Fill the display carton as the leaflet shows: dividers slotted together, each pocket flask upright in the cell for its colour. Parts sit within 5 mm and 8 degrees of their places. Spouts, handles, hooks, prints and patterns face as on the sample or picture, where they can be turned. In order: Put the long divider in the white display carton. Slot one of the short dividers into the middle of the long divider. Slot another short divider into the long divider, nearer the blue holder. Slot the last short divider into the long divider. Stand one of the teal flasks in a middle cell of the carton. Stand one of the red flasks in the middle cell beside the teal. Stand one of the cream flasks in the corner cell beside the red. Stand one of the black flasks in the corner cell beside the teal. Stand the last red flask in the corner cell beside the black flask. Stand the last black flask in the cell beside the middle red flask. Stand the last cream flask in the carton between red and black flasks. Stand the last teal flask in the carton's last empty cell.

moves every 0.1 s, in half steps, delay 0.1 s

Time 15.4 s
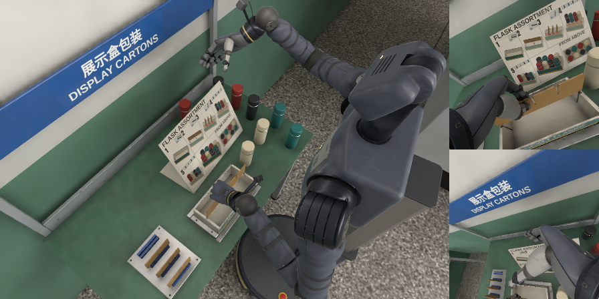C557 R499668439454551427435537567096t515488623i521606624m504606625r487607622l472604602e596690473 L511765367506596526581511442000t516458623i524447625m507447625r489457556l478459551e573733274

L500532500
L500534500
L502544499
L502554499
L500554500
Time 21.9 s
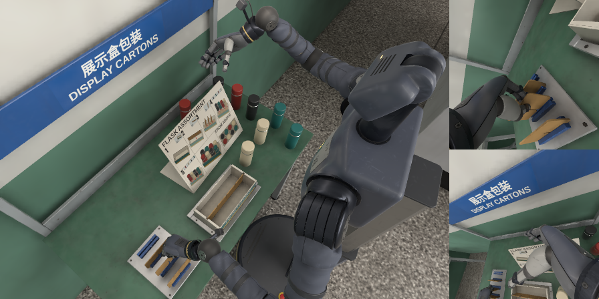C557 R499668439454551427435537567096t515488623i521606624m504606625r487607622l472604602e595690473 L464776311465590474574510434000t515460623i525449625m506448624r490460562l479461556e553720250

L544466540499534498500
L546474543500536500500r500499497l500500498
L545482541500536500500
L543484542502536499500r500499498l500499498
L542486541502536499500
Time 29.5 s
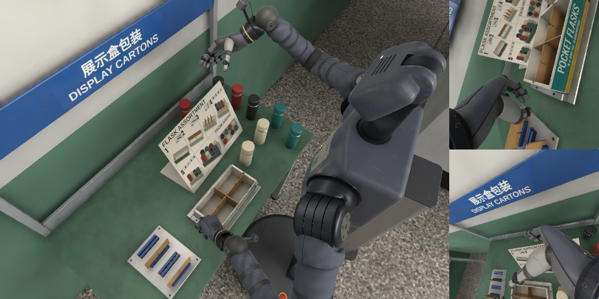C557 R499668439454551427435537567096t515488623i521606624m504606625r487607622l472604602e595690473 L492773328457590495531510405014t515468624i524439625m506438625r490460566l478461559e555711240

L466502453500464500500
L465502452498464501500
L463500450498464501500
L462502446498464501500
L460504442500464500500
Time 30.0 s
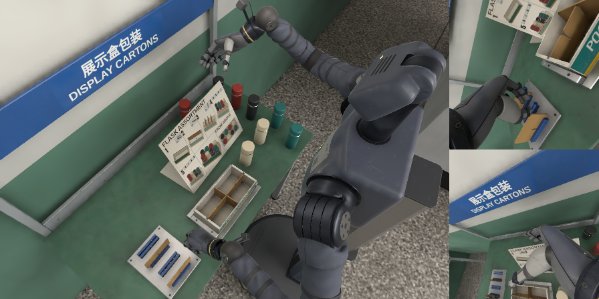C557 R499668439454551427435537567096t515488623i521606624m504606625r487607622l472604602e595690473 L483773314461590481560509421014t515468624i524439625m506438625r490460566l478461559e567716245

L460504445500468500500
L464502454498476501500
L474502467498486501500
L486502483500494500500
hold
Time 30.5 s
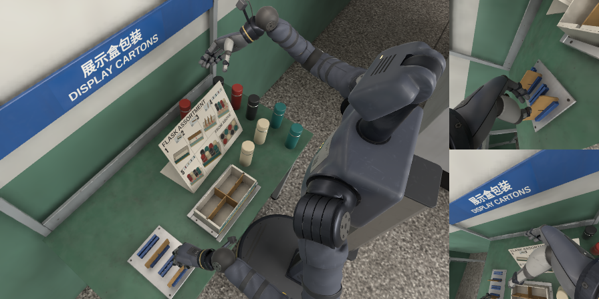C557 R499668439454551427435537567096t515488623i521606624m504606625r487607622l472604602e595690473 L474775302467590473576509436014t515468624i524439625m506438625r490460566l478461559e569719249

hold
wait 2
L501508502
L500520500
L500532500
L500538500t500497500i500504500m500505500
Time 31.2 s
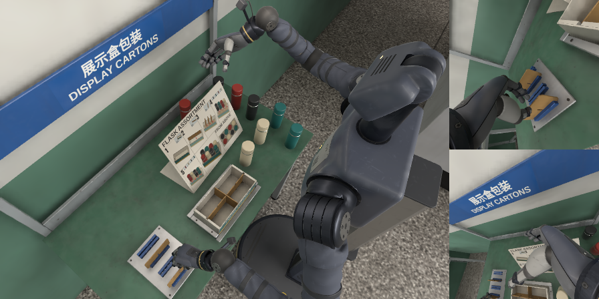C557 R499668439454551427435537567096t515488623i521606624m504606625r487607622l472604602e595690473 L474776302467590473576509436014t515468624i524439625m506438625r490460566l478461559e569720250

L500534500t500496500i500505500
L500524500t500496500i500505500m500506500
L500512500t500496500i500506500m500506500
Lt500496500i500506500m500506500
Lt500496500
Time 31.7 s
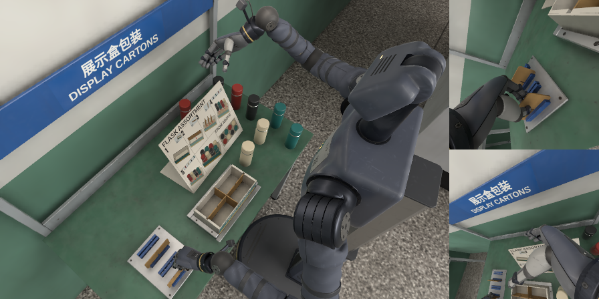C557 R499668439454551427435537567096t515488623i521606624m504606625r487607622l472604602e595690473 L474784302467590473576509436004t515463624i524444626m506445626r490460566l478461559e570722252

Lt501493498i499504498m500504498
Lt503477490i497511495m499511493r500499498l501500498
Lt505463479i495518490m498518488r500500497
Lt506460475i495520489m497520487l501500497
L500498500t506461476i494521489m497521487r500500497
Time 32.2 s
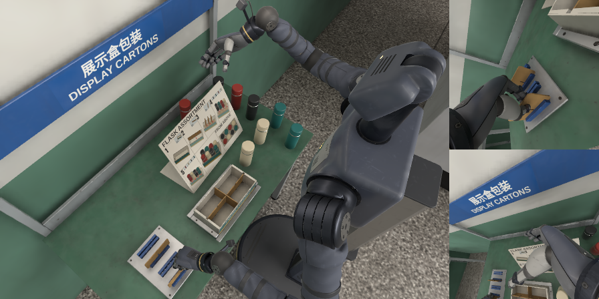C557 R499668439454551427435537567096t515488623i521606624m504606625r487607622l472604602e595690473 L474784302467590473576509436000t515460624i524448625m507448625r490459564l479461558e570722252

L500484500r500500497l501500498
L503464500l500499498
L507448505500510500500r500499497l500500498
L511440514500520500500l500500498
L519450528500530500500
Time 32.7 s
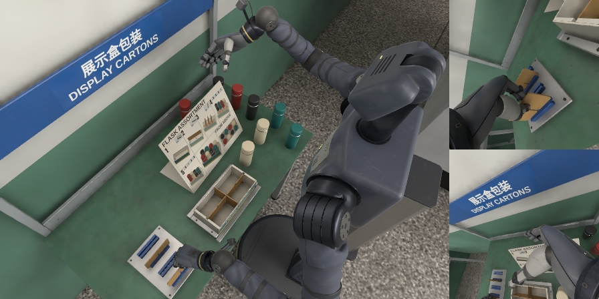C557 R499668439454551427435537567096t515488623i521606624m504606625r487607622l472604602e595690473 L474777303466590474575510434000t515459623i524448625m506448625r490460560l479460554e569719249

L528466539500536500500r500499498l500499498
L532478544500538500500
L532484544500538500500
L530488542500538500500r500499498l500499499
L529488541500538500500
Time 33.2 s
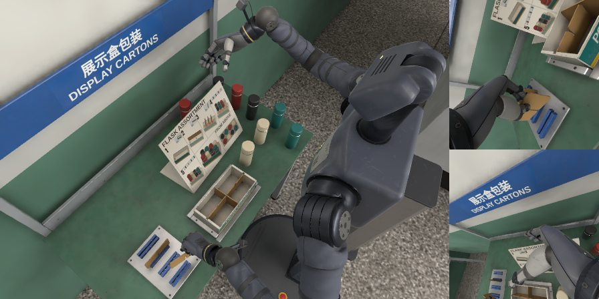C557 R499668439454551427435537567096t515488623i521606624m504606625r487607622l472604602e595690473 L481768313459590486550509414000t515459623i524448625m506448625r490458557l478459552e560708237

L526488540502538499500
L525488539502538499500
L525490539500538500500
L526490540500538500500
L528492539500538497500
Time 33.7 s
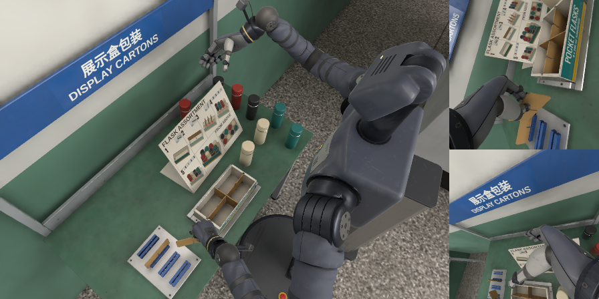C557 R499668439454551427435537567096t515488623i521606624m504606625r487607622l472604602e596690473 L489765324456590501517509402000t515459623i524448625m506448625r490458556l478458551e544697232

L527492537500538497500
L524492537500538500500
L525492539502538499500
L528494539502540499500
L528496539500540500500
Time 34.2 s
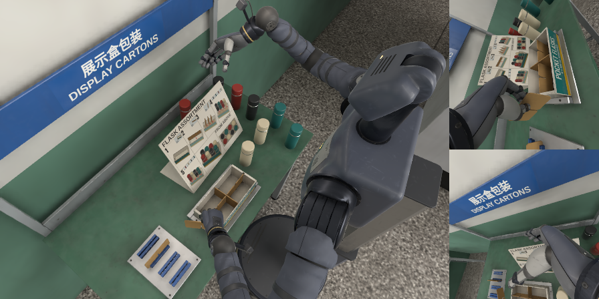C557 R499668439454551427435537567096t515488623i521606624m504606625r487607622l472604602e595690473 L496763336460590516481509402000t515459623i524448625m506448625r490458556l478458551e525688234

L529496543500538500500
L531496547502538499500
L534498550502538499500
L532500551500534500500
L529500543499526498500
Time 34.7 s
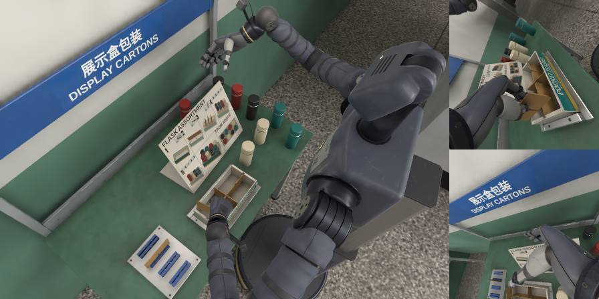C557 R499668439454551427435537567096t515488623i521606624m504606625r487607622l472604602e595690473 L504762348468590529448509415000t515459623i524448625m506448625r490458556l478458551e514689242

L522500531499518498500
L511504517500510500500
L504508505
hold
hold
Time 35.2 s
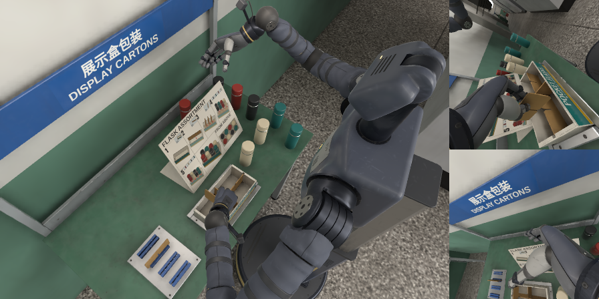C557 R499668439454551427435537567096t515488623i521606624m504606625r487607622l472604602e595690473 L509763355473590533436509423000t515459623i524448625m506448625r490458556l478458551e511694248

L500500500
hold
L500502500502500499500
L500510500503500498500
L500522497505500496500m497522486r500499500
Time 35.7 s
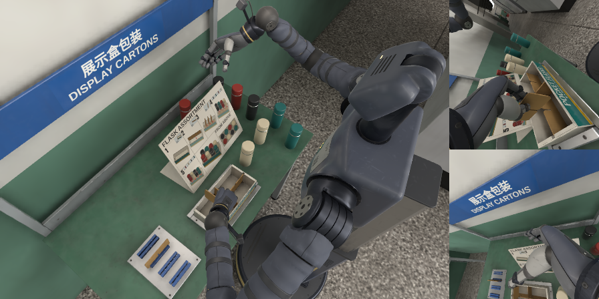C557 R499668439454551427435537567096t515488623i521606624m504606625r487607622l472604602e596690473 L509764355473590534436510423000t515459623i524448625m506448625r490458556l478458551e511694248

L500528497
L500530500
L500536500
L500544500
L502554499
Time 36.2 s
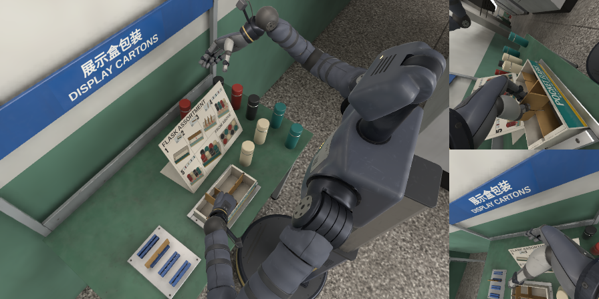C557 R499668439454551427435537567096t515488623i521606624m504606625r487607622l472604602e595690473 L509772355474590536437512424000t515459623i524448625m507448625r490457556l478458551e512697249

L500562500
L500552500
L499540498
L499532498
L500526500
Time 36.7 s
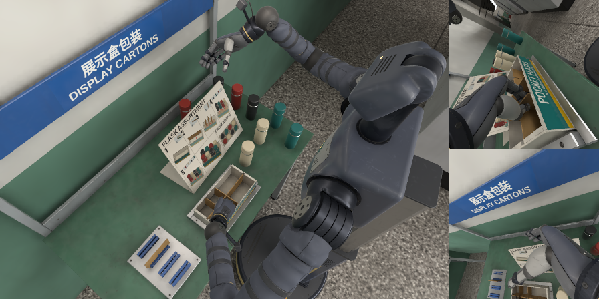C557 R499668439454551427435537567096t515488623i521606624m504606625r487607622l472604602e596690473 L509784355474590536437512424000t515459623i524448625m507448625r490457556l478458551e514704253

hold
L500512497
hold
hold
L500506497
L500502497t505470485i495516493m498517490
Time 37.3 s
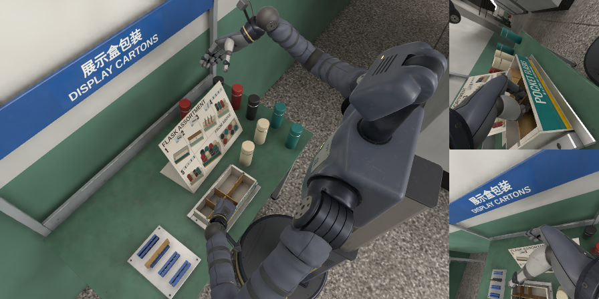C557 R499668439454551427435537567096t515488623i521606624m504606625r487607622l472604602e596690473 L509785355474590536437512424000t515459623i524448625m507448625r490457556l478458551e514705254

L500502500t502489496i498506498m499506497
L502502499t500501500i499499500m500499500
Lt499502500i499498500m501498500
Lt500502500i500497500m501497500
Lt500503500i500496500m500496500
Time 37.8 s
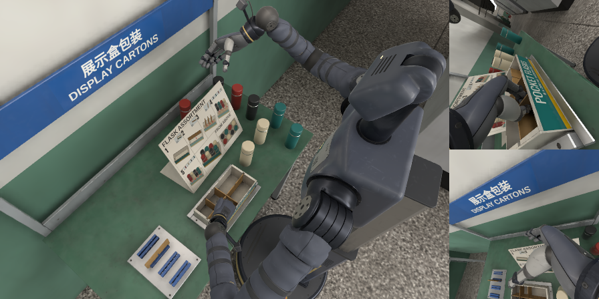C557 R499668439454551427435537567096t515488623i521606624m504606625r487607622l472604602e596690473 L509785355474590535437512424001t514462624i525447626m507446626r490457556l478458551e514705254

Lt501505500i499493500m500493500r500502503l501501504
Lt501504500i499495500m499495500r500503504l500501503
Lt500502501r500501505l501502506
Lr500501503l500500503
L500496500l500500503
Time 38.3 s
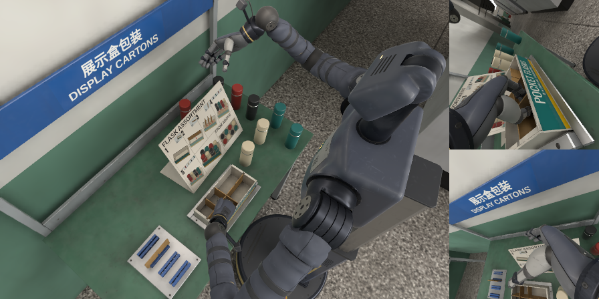C557 R499668439454551427435537567096t515488623i521606624m504606625r487607622l472604602e595690473 L509785355474590535437512424013t515467624i524440625m506439626r490459560l478460555e514705254

L500484500r500500502l500500502
L497468500t500501500i500498500m500499500r500500502
L496452498500494500500r500500502
L491446495500486500500r500500502l501500501
L477456487500478500500r500500502
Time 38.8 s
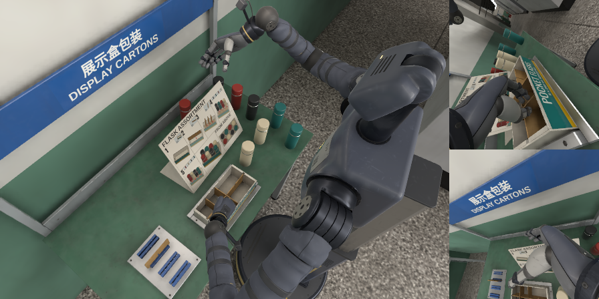C557 R499668439454551427435537567096t515488623i521606624m504606625r487607622l472604602e595690473 L509779355474590535438512423014t514468625i524439625m506439626r490460564l478460558e513701251

L464472477500470500500r500500502l500501501
L458488472500466500500
L455496472500464500500
L453500473500462500500
L455502475498462501500
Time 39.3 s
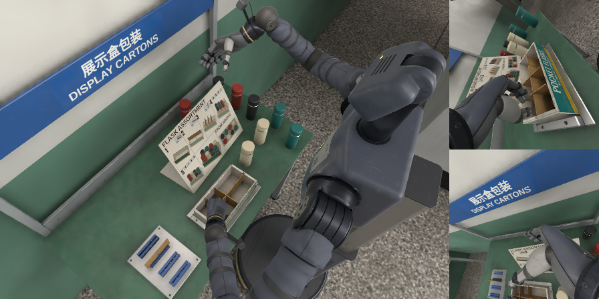C557 R499668439454551427435537567096t515488623i521606624m504606625r487607622l472604602e595690473 L499772349465590526461512409015t515468625i524438625m506438626r490460566l478461560e517697245

L457502475498464501500
L457502475500464500500
L457502475500464500500
L459502476498464501500
L459502476498464501500
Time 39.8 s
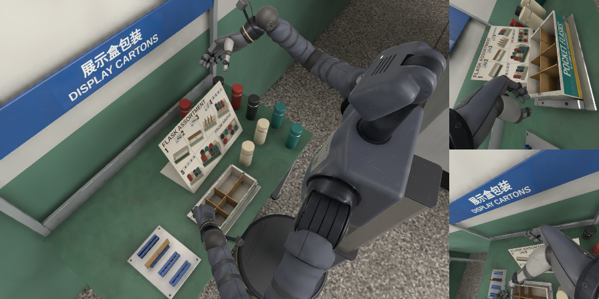C557 R499668439454551427435537567096t515488623i521606624m504606625r487607622l472604602e596690473 L487773341459590513494512401015t515468625i524438625m506438626r490460566l478461560e529703242

L459500476498464501500
L459500476497464500500
L459500476497464500500
L457500478498464501500
L457500478498464501500
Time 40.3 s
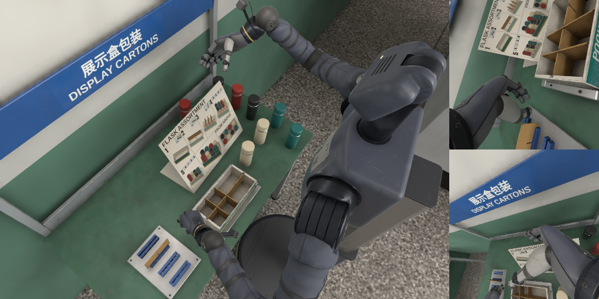C557 R499668439454551427435537567096t515488623i521606624m504606625r487607622l472604602e595690473 L475773334457590498527510404015t515468625i524438625m506438626r490460566l478461560e542714246

L456498476500464500500
L455498475500462500500
L453500473498464501500
L453502473498464501500e517538550
L451504470498466501500e509534551
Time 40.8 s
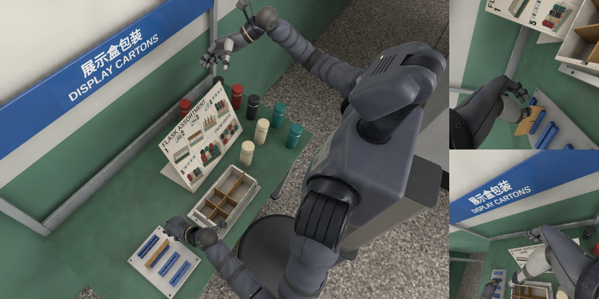C557 R499668439454551427435537567096t515488623i521606624m504606625r487607622l472604602e595690473 L464773327461591483558510419015t515468625i524438625m506438626r490460566l478461560e549724256

L454506470498468501500e502526544
L460506475498476501500e493516531
L471506479500484500500e495508519
L486504488
hold
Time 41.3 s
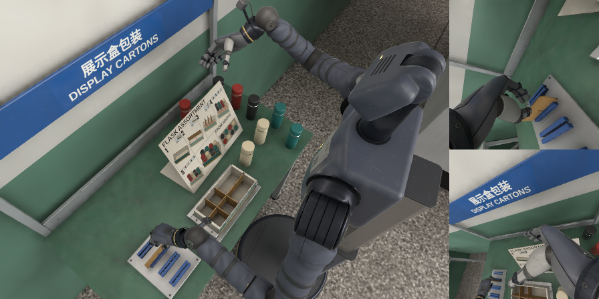C557 R499668439454551427435537567096t515488623i521606624m504606625r487607622l472604602e595690473 L453774319467590473576509436015t515468625i524438625m506438626r490460566l478461560e549730265

hold
hold
L500508500
L500518500
L500532500
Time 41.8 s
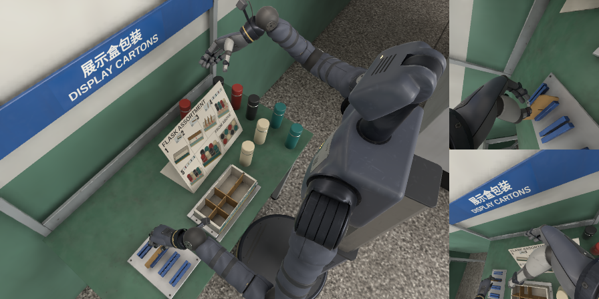C557 R499668439454551427435537567096t515488623i521606624m504606625r487607622l472604602e596690473 L452776319467590473577509436015t515468625i524438625m506438626r490460566l478461560e549730266

L500538500t500494500i500505500m500505500
L500534500m500506500
L500524500t500493500i500506500m500506500
L500512500t500494500i500506500m500506500
Lt500494500i500506500m500506500
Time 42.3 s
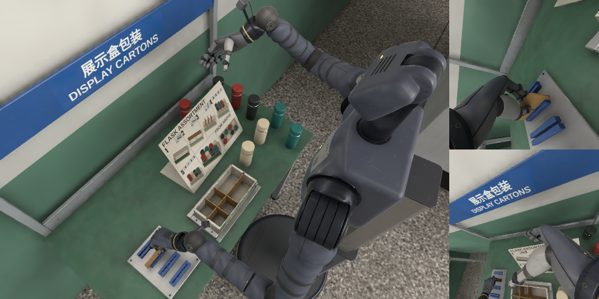C557 R499668439454551427435537567096t515488623i521606624m504606625r487607622l472604602e596690473 L452784318467590473577509436003t515462625i524444626m506445626r490460566l478461560e550731268

Lt501491497i499504499m500504498
Lt503474488i497510495m499511493r500500498l501499498
Lt506460477i495517491m498518488r500500497
Lt507458474i495520489m498520487l501499497
Li496522488m498522486r500500497
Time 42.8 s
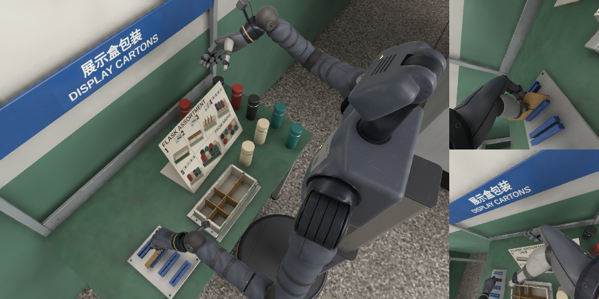C557 R499668439454551427435537567096t515488623i521606624m504606625r487607622l472604602e596690473 L452784318467590473577509436000t514458624i522446625m507446626r490460564l479460558e550731268

L500496500i496522489r500500497l500500498
L500484500i495521489l500500498
L503468500r500500497l500500498
L508452504500508500500
L517442512500516500500r500499497l500499498
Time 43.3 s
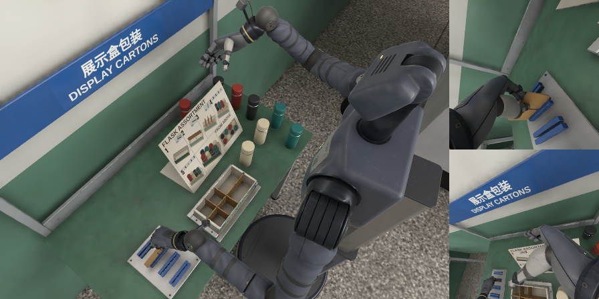C557 R499668439454551427435537567096t515488623i521606624m504606625r487607622l472604602e596690473 L452779319466590474576510436000t514457624i522446625m506446626r491460560l479460554e550731267

L537446527500526500500
L554458539500532500500
L560468544500536500500t507460475r499499498l500499498
L561474546500536500500
L560480544500536500500
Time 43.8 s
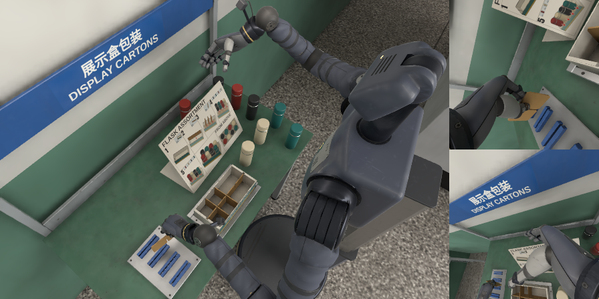C557 R499668439454551427435537567096t515488623i521606624m504606625r487607622l472604602e596690473 L464767328460590483556510418000t514457624i522446625m506446626r490458557l478459552e548724256

L557484544499536498500
L556486542500536497500
L556488542502536499500
L556490542502536499500
L555492544502536499500
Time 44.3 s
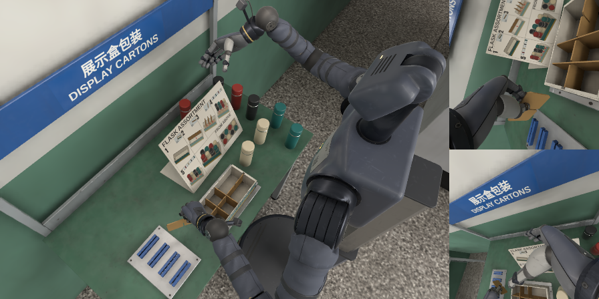C557 R499668439454551427435537567096t515488623i521606624m504606625r487607622l472604602e596690473 L480763341457590497525509404000t514457624i522446625m506446626r490458556l478458551e544717249

L553494542500536500500
L553496542500536500500
L553498542502536499500
L555500544502536499500
L556500542500536500500
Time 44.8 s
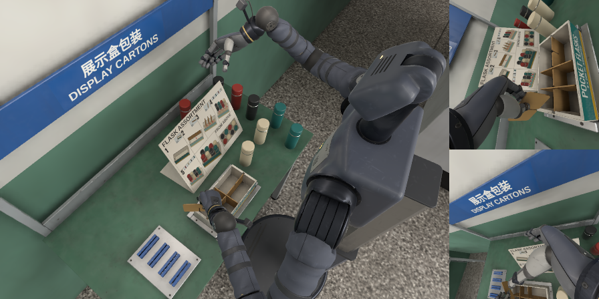C557 R499668439454551427435537567096t515488623i521606624m504606625r487607622l472604602e596690473 L495762353458590512492509401000t514457624i522446625m506446626r490458556l478458551e536713248

L557500544500536500500
L557500547500536497500
L558500548500536497500
L562500550502536499500e480520539
L565500553500536500500
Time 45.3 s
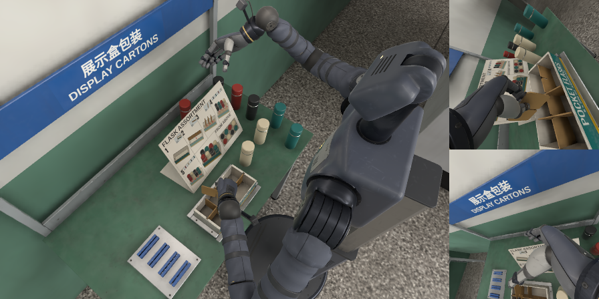C557 R499668439454551427435537567096t515488623i521606624m504606625r487607622l472604602e596690473 L510762366465590525460509409000t514457624i522446625m506446626r490458556l478458551e527714254

L569500555500534500500t506460475r500499500
L566498555500530500500
L552498543502520499500
L533500530502512499500
L518504514
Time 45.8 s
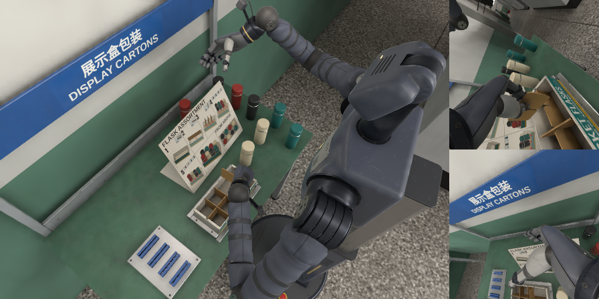C557 R499668439454551427435537567096t515488623i521606624m504606625r487607622l472604602e595690473 L527762379472590533438509422000t514457624i522446625m506446626r490457556l478458551e524721266

L505508503
hold
hold
hold
L500510497500504497500
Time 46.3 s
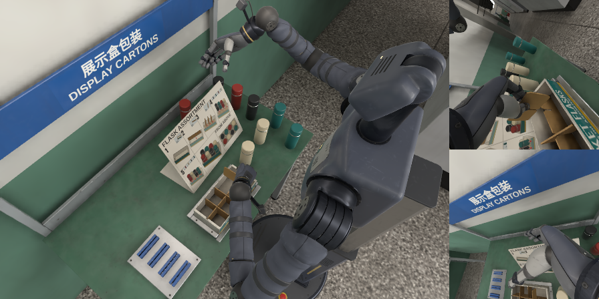C557 R499668439454551427435537567096t515488623i521606624m504606625r487607622l472604602e595690473 L528763381473590534437510423000t514457624i522446625m506446626r490457556l478458551e524723268

L498518494500506497500
L496522495502504499500
L498526497
L502528499
L503530500
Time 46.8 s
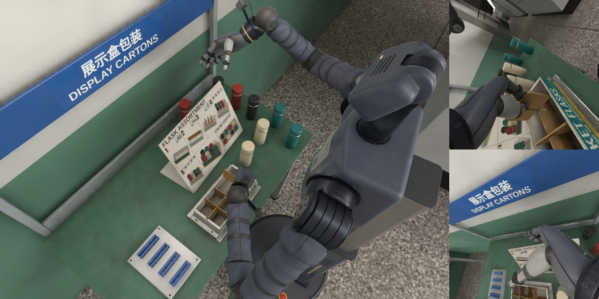C557 R499668439454551427435537567096t515488623i521606624m504606625r487607622l472604602e595690473 L528769380475590535435511425000t514457624i522446625m506446626r490457556l478458551e523722268

L502538499
L499550498
L500554500t506461476m498522485
L500552500
L500542500
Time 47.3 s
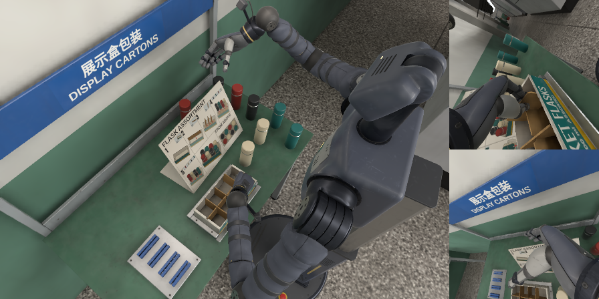C557 R499668439454551427435537567096t515488623i521606624m504606625r487607622l472604602e596690473 L528780380475590536435511425000t514458624i522446625m506446625r490457556l478458551e525723269

L500532500
L500524500
L499520498e507506505
L499514498
hold
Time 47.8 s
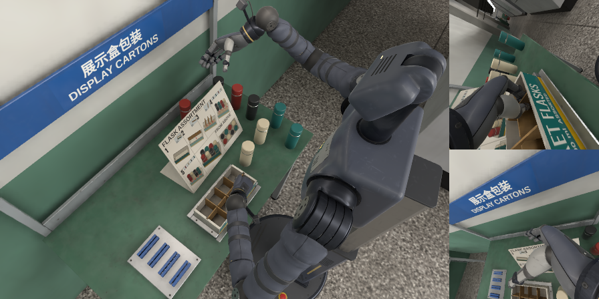C557 R499668439454551427435537567096t515488623i521606624m504606625r487607622l472604602e595690473 L528785380474590536435512425000t514458624i522446625m507447625r490457556l478458551e526724270

hold
hold
L500512497i497520490
Ri501500500r500492501l500499501
Ri502500500m501500500r500462496l502480507
Rm502500500r502438471l505448498
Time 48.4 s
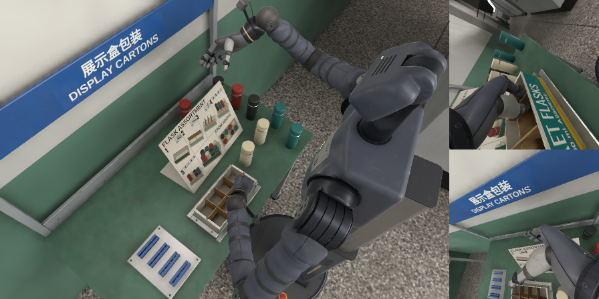C557 R499668439454551427435537567096t515488623i521606624m504606625r487605622l472604602e595690473 L528785380474590536435512425000t514458624i522446625m507446625r490457556l478458551e526725270

Ri502500500m502500500r502448450l507438471
Rr503475452l505460452
hold
Rl500501483
Rl501500498
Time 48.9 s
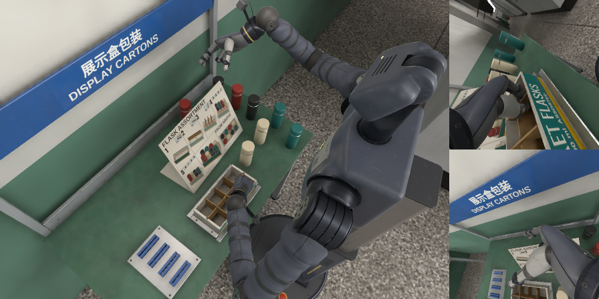C557 R499668439454551427435537567096t515488623i524605624m506606625r490540569l479538565e595690473 L528785380474590536435512425000t514458624i522446625m507446625r490457556l478458551e526725270

R505506506t500508501i500489501m500492500r500500499l500501498 L500510497
R515514513502500499500t500512501i500485501m500488500 L500504497
R535526526506502498500t500512501i500487500m500488500 L500502497t502478491i499511496m498512494
R556540540509504498500t500507500i500496500m500489500 Lt499500500i500501500m500501500
R571552549512504499500t500506500i500497500m500495500 L502494499t500502500i499499500m501499500
